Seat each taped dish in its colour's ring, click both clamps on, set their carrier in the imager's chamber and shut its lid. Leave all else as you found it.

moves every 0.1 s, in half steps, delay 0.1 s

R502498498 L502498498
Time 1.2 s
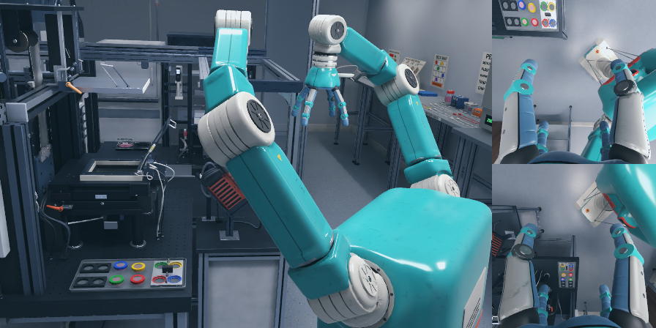C519 R550562535499600500439500421126t500427623i572500623m500572623r428500623e607544563 L495562486500600500560500580126t500573623i573500623m500427623r427500623e500543423

R502492498 L502492498
R502480498e502486498 L502480498e500486500
R502468498e504468498 L504466498e502470498
R504456496e504458496 L504456496e504458496
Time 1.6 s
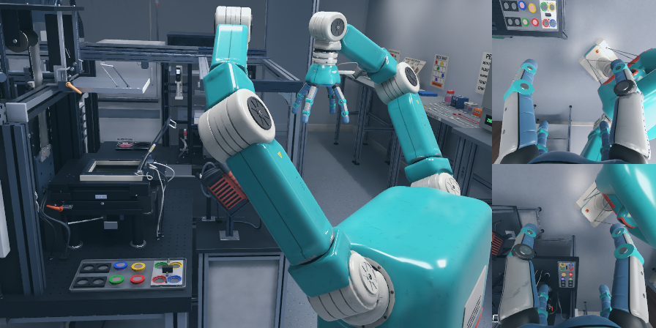C519 R550558535499600500439500421126t500427623i572500623m500572623r428500623e607540562 L495558486500600500560500580126t500573623i573500623m500427623r427500623e500540423

R502448498e501456494 L502448498e508456503
R500446498e501456492 L500446500e510454503
R500450500e503456492 L500450500e510454501
R502456500e502458496 L502456498e504458498
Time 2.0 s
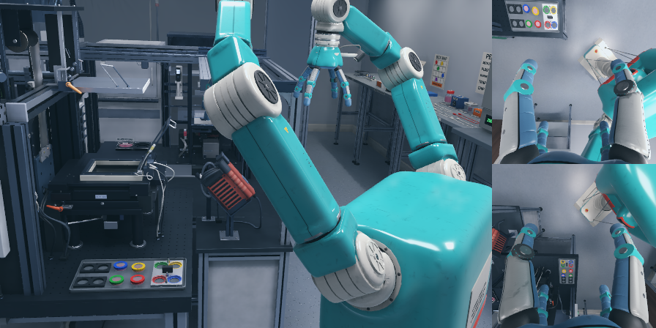C519 R551548535499600500439500421126t500427623i572500623m500572623r428500623e607533561 L495548485500600500560500580126t500573623i573500623m500427623r427500623e502532423

R502454498e502458496 L502454498e504458500
R500458498e500460500 L500458500e500460500
R500456500e500460500 L500456500e502460500
R500456500e502458498 L502456500e502458500
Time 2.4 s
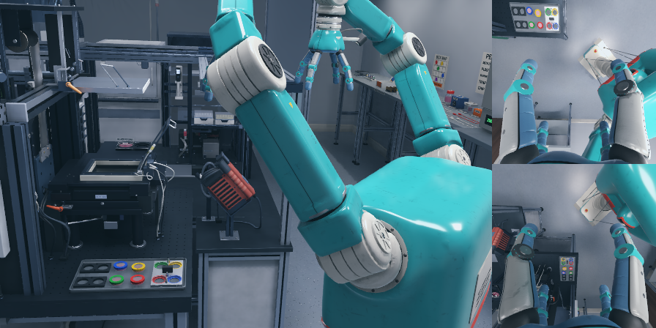C519 R551539535500600500439500421126t500427623i572500623m500572623r428500623e607523560 L495539485500600500560500580126t500573623i573500623m500427623r427500623e503523423

R502456498e502460500 L502456500e502460500
R502462498e502462502 L500464500e496462498
R500474500e503468506 L500476500e495468493
L500488500
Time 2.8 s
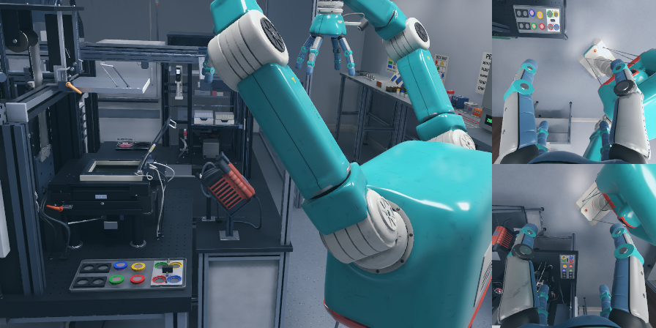C519 R551530535499600500439500421126t500427623i572500623m500572623r428500623e608514560 L495531486500600500560500580126t500573623i573500623m500427623r427500623e503514423

hold
hold
hold
hold
hold
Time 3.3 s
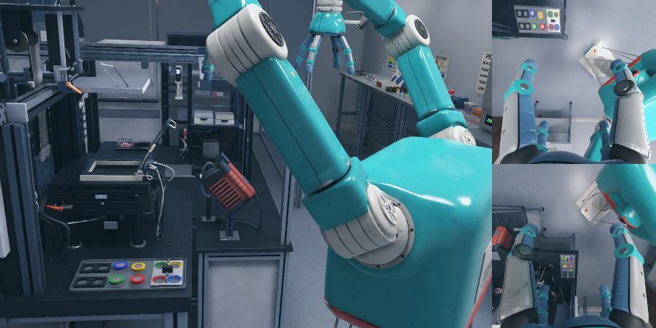C519 R550530535500600500439500421126t500427623i572500623m500572623r428500623e608512561 L495530486500600500560500580126t500573623i573500623m500427623r427500623e503512423

B508500502
B521500506
B533500512
B544501517
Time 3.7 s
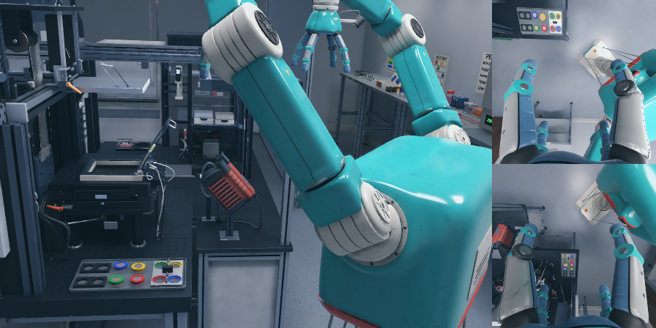C519 R544530539499600500440500420126t500427623i572500623m500572623r428500623e600512566 L489530489500600500559500581126t500573623i573500623m500427623r427500623e496512427

B553501520
B558501520
B558502517
B554502515
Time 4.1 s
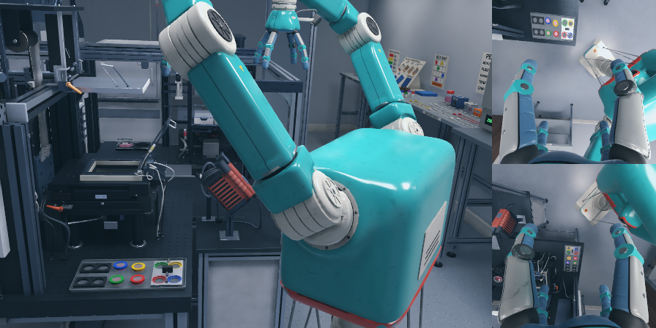C519 R521530550499600500444500417126t500427623i572500623m500572623r428500623e580512577 L469530497500600500554500584126t500573623i573500623m500427623r427500623e484512434

B547503509
B536503504
B523504497
hold
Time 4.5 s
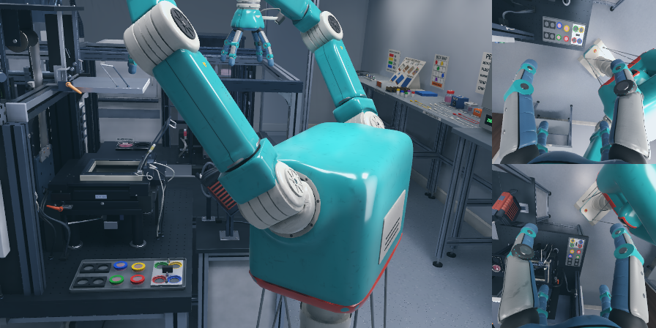C519 R501530558500600500449500414126t500427623i572500623m500572623r428500623e558512589 L452530502500600500550500587126t500573623i573500623m500427623r427500623e470512439

hold
hold
hold
hold
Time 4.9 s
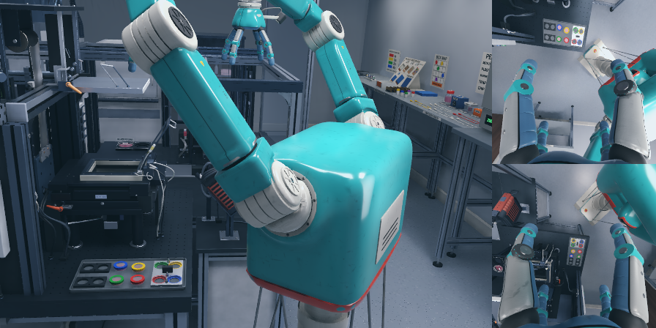C519 R502530558499600500448500415126t500427623i572500623m500572623r428500623e557512590 L452530503500600500551500586126t500573623i573500623m500427623r427500623e467512442

hold
hold
hold
hold
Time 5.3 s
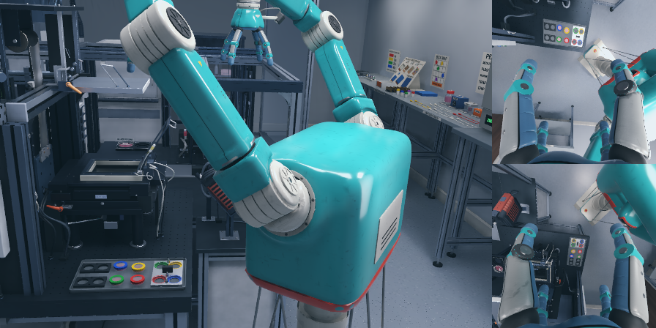C519 R502530559499600500447500415126t500427623i572500623m500572623r428500623e557512590 L452530503500600500551500586126t500573623i573500623m500427623r427500623e467512442

hold
B500500499
B499500493
B497500483
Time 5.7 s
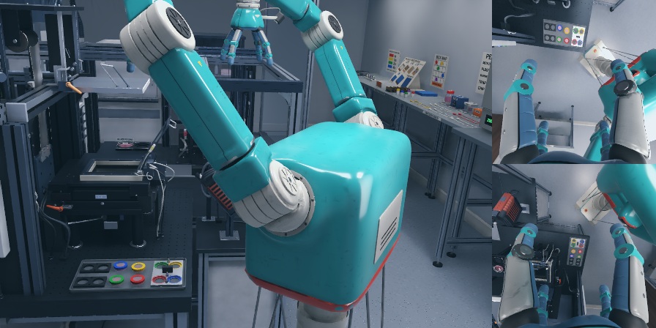C519 R502530559500600500447500415126t500427623i572500623m500572623r428500623e558512590 L452530504500600500552500585126t500573623i573500623m500427623r427500623e466512443

B495500474
L506496499 B494499465
B494497457
R500498502 B493496447
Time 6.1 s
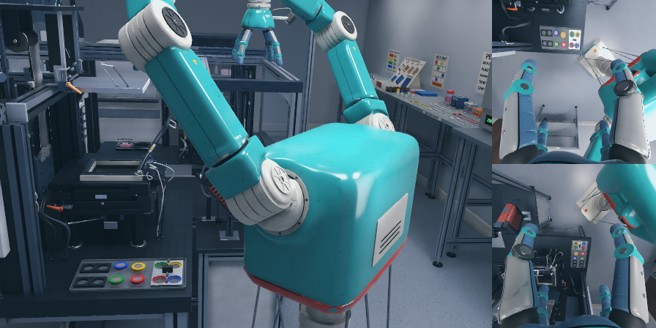C519 R512530562499600500438500421126t500427623i572500623m500572623r428500623e569512587 L456530512500600500560500580126t500573623i573500623m500427623r427500623e463512450

B492495438
L504496500 B492494430
B491492425
R502498500 L500498502 B490490419
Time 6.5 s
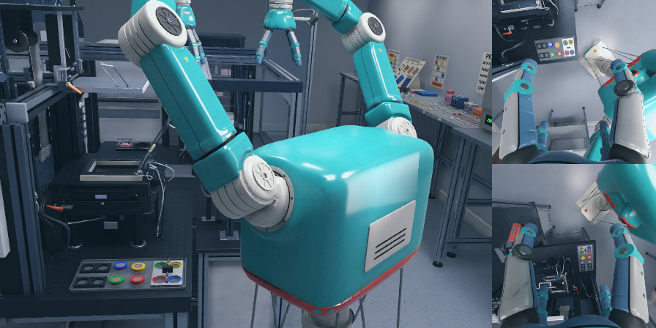C519 R528530565499600500425500434126t500427623i572500623m500572623r428500623e589512579 L464530527500600500574500568126t500573623i573500623m500427623r427500623e460512464

B491488411
B490487408
B489484410
B490482410
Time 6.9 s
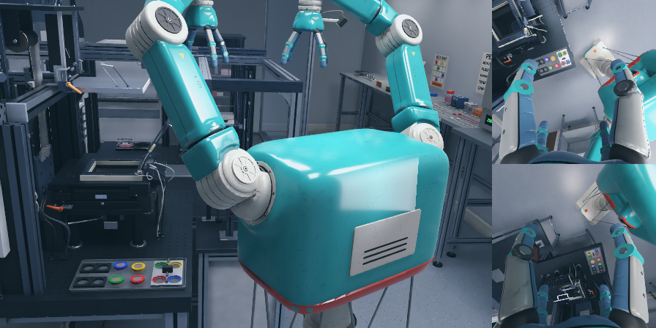C519 R548530566500600500412500452126t500427623i572500623m500572623r428500623e610512566 L477530543500600500587500549126t500573623i573500623m500427623r427500623e459512483

L502498498 B490480413
B489477421
R500498500 B490475427
B491473432
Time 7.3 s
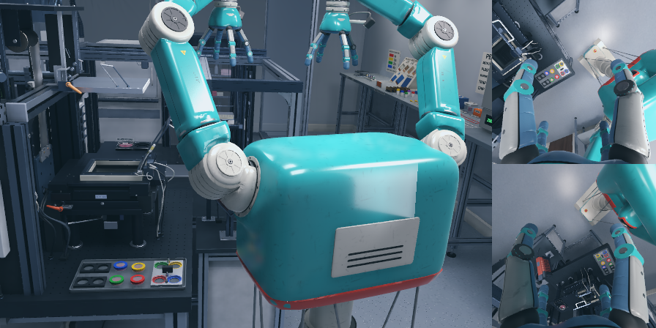C519 R563530564500600500405500469126t500427623i572500623m500572623r428500623e623512555 L489530554500600500594500533126t500573623i573500623m500427623r427500623e460512496

B491471445
B492469457
B493468465
B494466482
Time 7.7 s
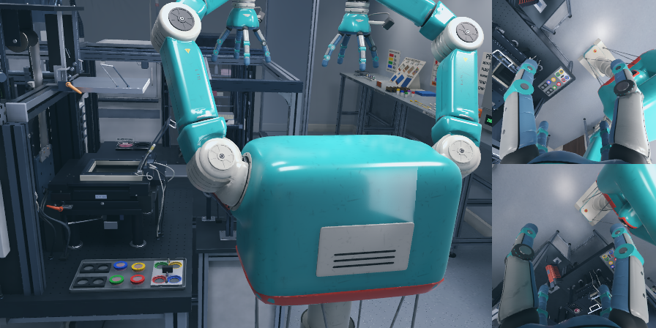C519 R575530561500600501402500483126t500427623i572500623m500572623r428500623e633512542 L500530562500600500598500519126t500573623i573500623m500427623r427500623e463512509

L498498500
R496498496
R499496494
L500496496
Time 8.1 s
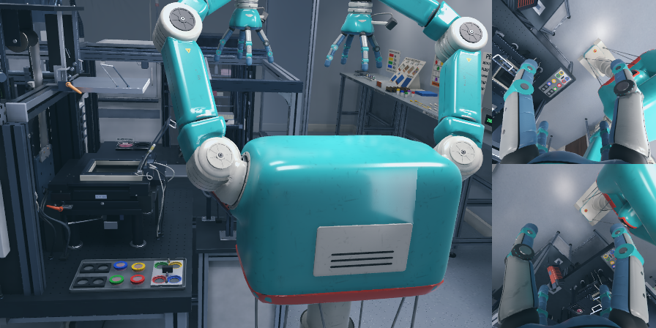C519 R575530560500600500401500484126t500427623i572500623m500572623r428500623e635512540 L501530562500600500598500518126t500573623i573500623m500427623r427500623e464512511

hold
hold
hold
hold
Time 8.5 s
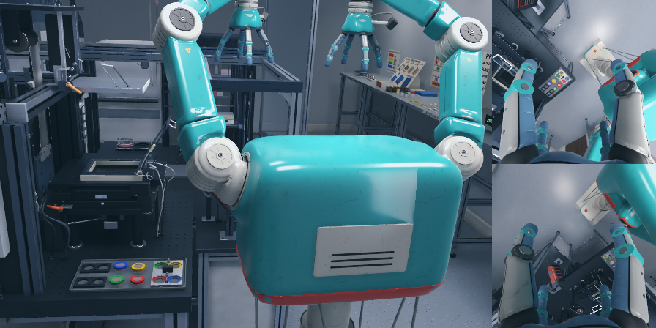C519 R576530561500600500401500484126t500427623i572500623m500572623r428500623e635512539 L501530562500600500598500518126t500573623i573500623m500427623r427500623e464512511

hold
hold
Li501500500r499500500 B500500500
Li507500497r493500497
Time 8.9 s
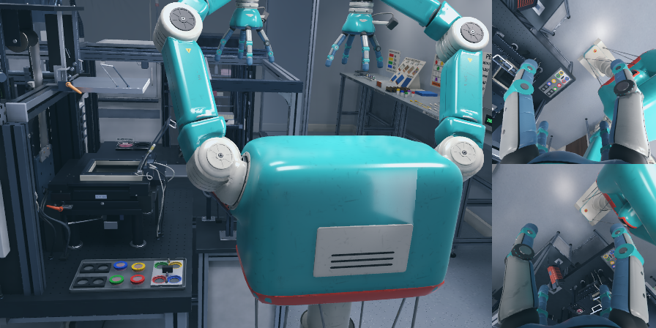C519 R576530560500600500401500484126t500427623i572500623m500572623r428500623e635512539 L501530562500600500598500517126t500573623i573500623m500427623r427500623e464512511

Li513500493r487500493
Li519500488r481500488
hold
Li511500492r489500492
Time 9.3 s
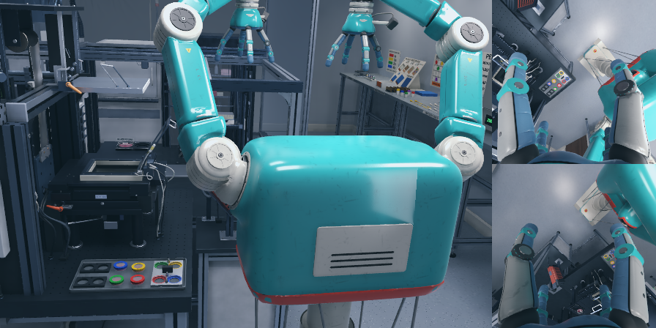C519 R576530560500600501401500484126t500427623i572500623m500572623r428500623e635512539 L501530562500600500598500517126t500573623i588500615m500427623r412500615e464512511

Li506500495r494500495
hold
hold
L499502494t500493500m500508500
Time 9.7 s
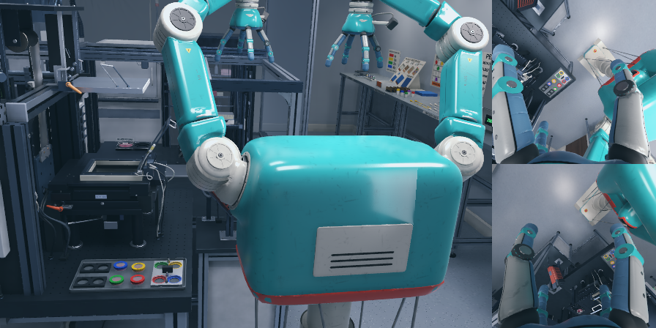C519 R576530560500600500401500484126t500427623i572500623m500572623r428500623e635512539 L501530562500600500598500517126t500573623i596500609m500427623r404500609e464512511

L495514493500496500500t500488500m500512500
L485536488500492500500t500489500m500511500
L476560479500486500500t500491499m500511499
L467582470500482500500t500494500m500511500
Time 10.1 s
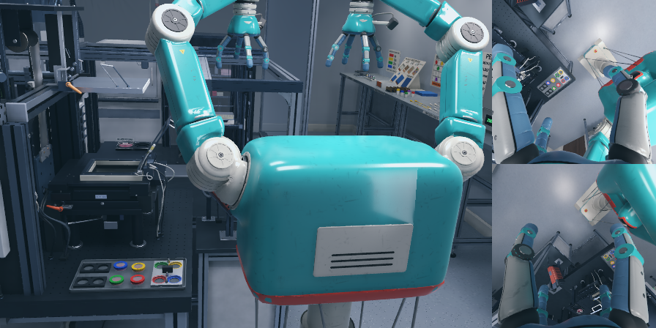C519 R576530560500600500401500484126t500427623i572500623m500572623r428500623e635512539 L498538560500600500597500523106t500560623i596500609m500441623r404500609e456514509

L461598468500478500500t500495500m500511500e425524464
L459604467500476500500t500495500m500512500e430528462
L459604466500478500500t500494500m500512500e433532465
L457604465500478500500t500492500m500512500e439536467
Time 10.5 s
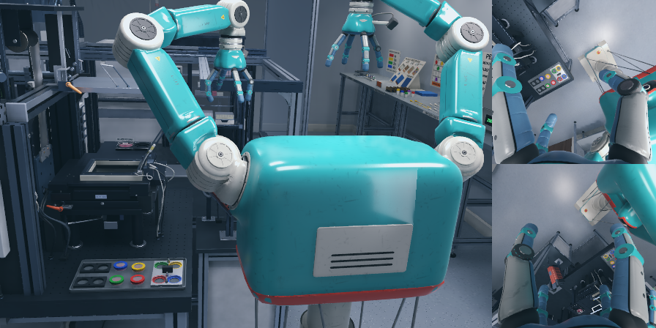C519 R576530560500600500401500484126t500427623i572500623m500572623r428500623e635512539 L489562553500600500592500539085t500553623i596500609m500455623r404500609e440520501

L455606467500476500500t500492500m500512500e443538468
L455606467500476500500t500492500m500511500e449540470
L455604467500478500500t500492500m500505500e451542471
L453604469500478500500t500489500m500505500e455544471
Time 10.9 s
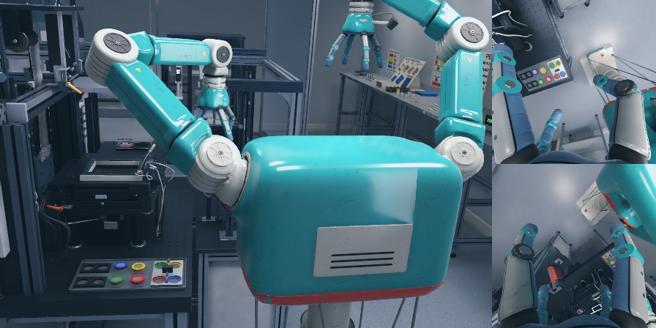C519 R576530560500600500401500484126t500427623i572500623m500572623r428500623e635512539 L481583547500600500585500553065t500544623i596500609m500466623r404500609e431526496

L453604469500476500500t500488500e459544471
L451604469500476500500t500496499m500509498e461546472
L449602470500478500500t500485495i496500503m500524490r504500503e465546472
L449602470500478500500t500495499i500500501m500506499r500500501e467544470
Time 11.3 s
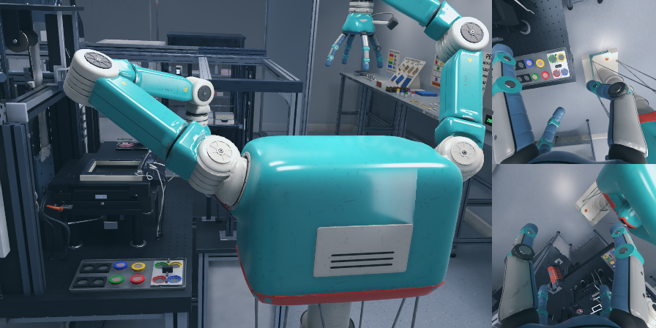C519 R576530560500600500401500484126t500427623i572500623m500572623r428500623e635512539 L469609539500600500572500569041t500531622i595500609m500477621r405500609e420539488

L449602470500476500500t500499501i501500499m500493502r499500499
L447602472500476500500m500486505
L444600474502478500500
L442600474502478500500
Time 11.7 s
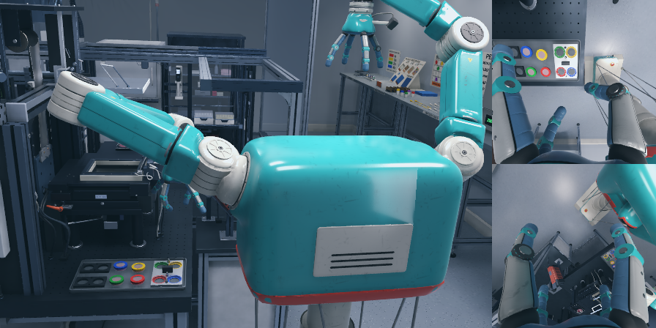C519 R576530560500600500401500484126t500427623i572500623m500572623r428500623e635512539 L458630534500600500561500580045t500530623i596500609m500472623r404500609e416546484

L440600476500478500500
L438600477500482500500e485544488
L438596479502486500500e487542491
L440586482502490500500e490536497
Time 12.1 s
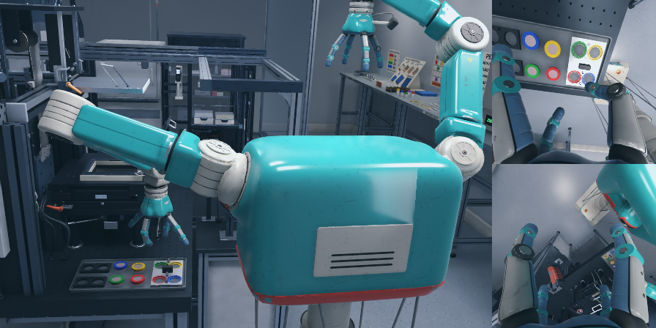C519 R576530560500600500401500484126t500427623i572500623m500572623r428500623e635512539 L443655528500600500547500588048t500530623i596500608m500469623r404500608e411558480

L445576486500494500500e493530507
L459560490
L473542493
L484522498
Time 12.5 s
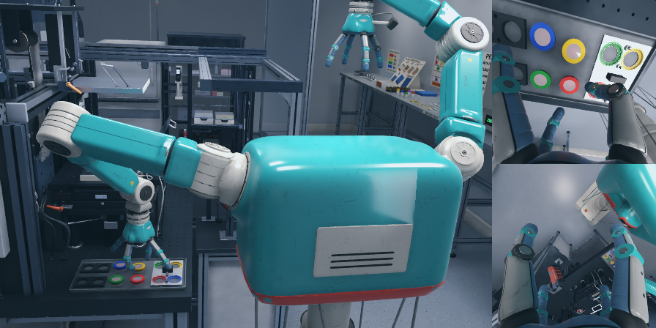C519 R576530560500600500401500484126t500427623i572500623m500572623r428500623e635512539 L434669526501600500545500589048t500530623i596500608m500469623r404500608e410563482

L494510499
hold
L500498498
hold
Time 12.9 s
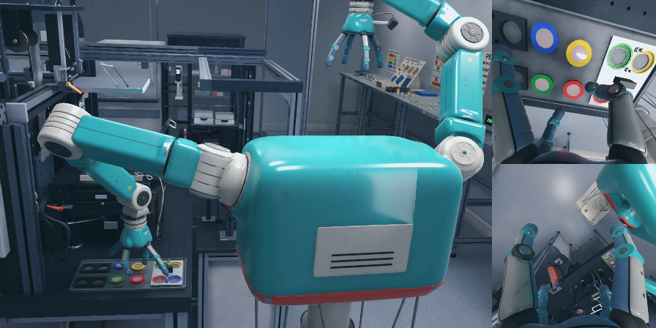C519 R576530560500600500401500484126t500427623i572500623m500572623r428500623e635512539 L433671526500600500545500589048t500530623i596500608m500469623r404500608e410564483

hold
hold
hold
hold
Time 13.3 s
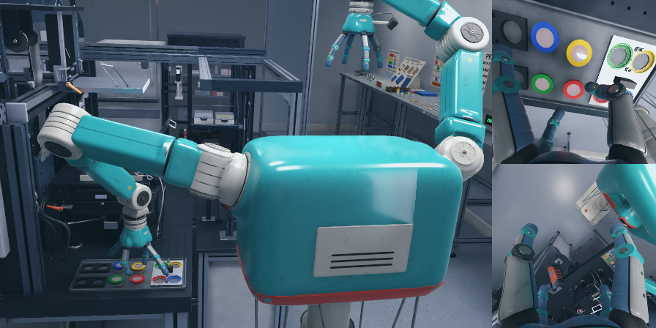C519 R576530560500600500401500484126t500427623i572500623m500572623r428500623e635512539 L433671526500600500545500589048t500530623i596500608m500469623r404500608e410564482

hold
hold
L500496498
hold
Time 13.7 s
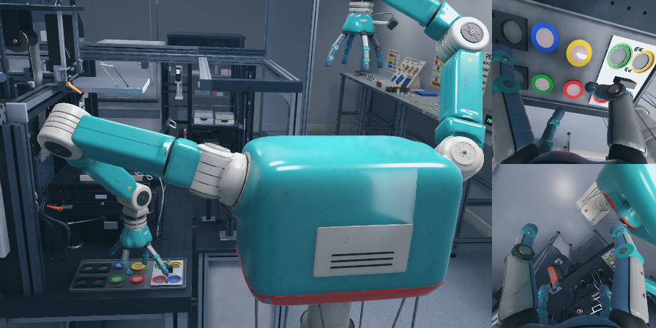C519 R576530560500600500401500484126t500427623i572500623m500572623r428500623e635512539 L433671526500600500545500589048t500530623i596500608m500469623r404500608e410564482

L500496498
hold
hold
L500506498m500502500
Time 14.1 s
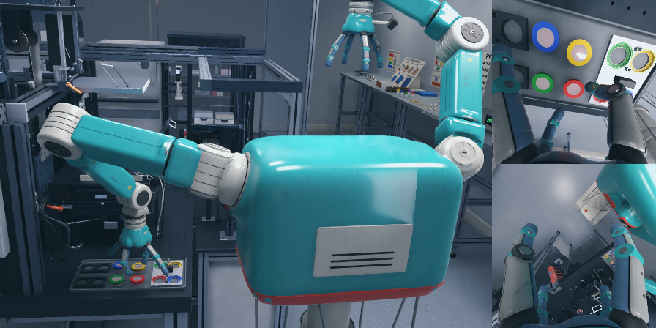C519 R576530560500600500401500484126t500427623i572500623m500572623r428500623e635512539 L433671525500600500545500589048t500530623i596500608m500469623r404500608e410563482

L500516498t500496499i498500502m500507498r502500502
L500530498t500499500i501500500m500501500r500500501
L500536498t500496499i499500501m500505498r501500501
L500528498t500500501i501500500m500498501r499500500
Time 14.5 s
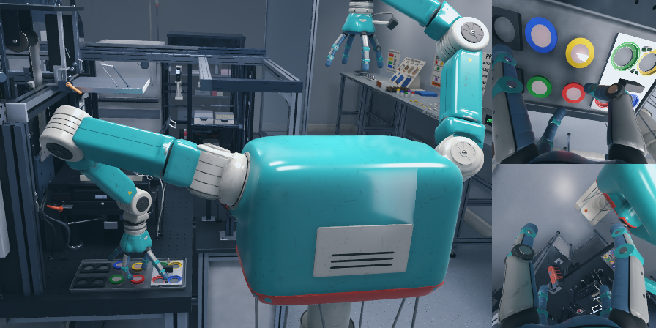C519 R576530560500600500401500484126t500427623i572500623m500572623r428500623e635512539 L433676525500600500545500589042t500528623i597500608m500473623r404500609e410565485

L500516498t500497501m500503501e498514504
L500506498502498502500t500496501m500503501e498514498
Lt500495500m500505500
L500498500500500500500t500496499i500500501m500505499r500500501
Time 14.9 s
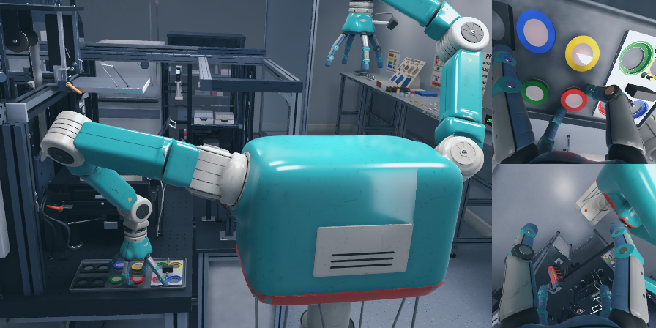C519 R576530560500600500401500484126t500427623i572500623m500572623r428500623e635512539 L433679525500600500544500590037t500525624i596500609m500475623r404500609e410569487

Lt500495498i496500504m500508497r504500504
Li495500504r505500504
Lt500494498i495500505m500509497r505500504
L500494498i496500503r503500503
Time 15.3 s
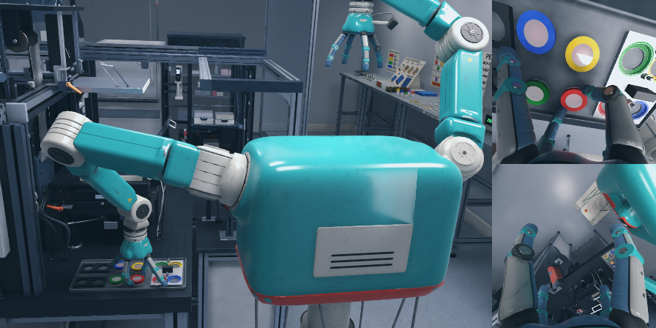C519 R576530560500600500401500484126t500427623i572500623m500572623r428500623e635512539 L433679525500600500544500590035t500524623i592500612m500476623r410500614e410569487

L500482498i496500503m500508498r501500501
L502466498500498500500i498500502
L510456499500488500500
L520456500500476500500
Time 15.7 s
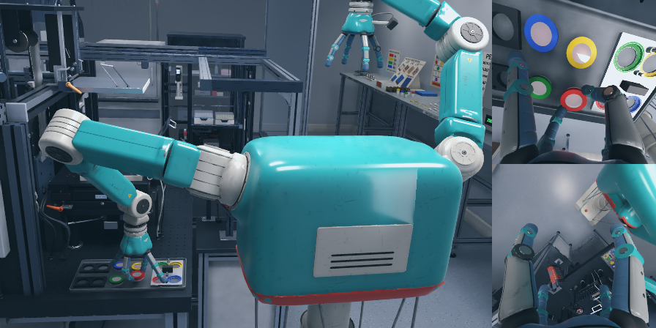C519 R576530560500600500401500484126t500427623i572500623m500572623r428500623e635512539 L433675525500600500543500590034t500524623i587500616m500476624r411500614e410567484

L534472504500454500500
L548490505500434500500
L552498506500428500500
L548500503500434500500e505512533
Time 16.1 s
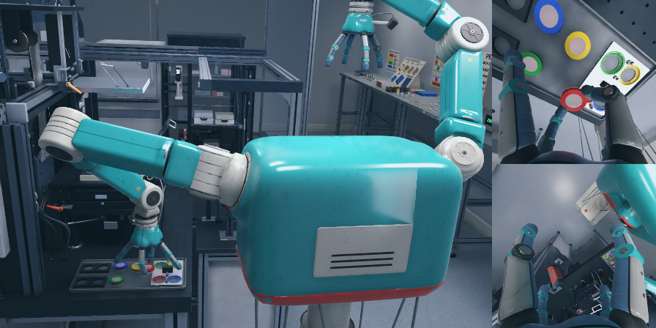C519 R576530560500600500401500484126t500427623i572500623m500572623r428500623e635512539 L443670526500600500499500600034t500523623i589500615m500476624r411500615e410567485

L534500502500454500500e502506522
L518498500500474500500e502504514
hold
L502498500500498498500
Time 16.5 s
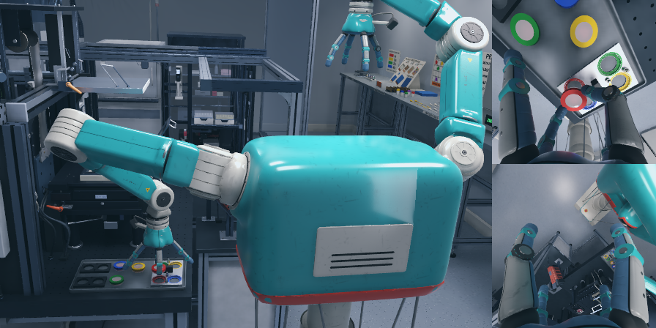C519 R576530560500600500401500484126t500427623i572500623m500572623r428500623e635512539 L448670526499600500475500597034t500523623i589500615m500476624r411500615e411568489

hold
hold
hold
hold
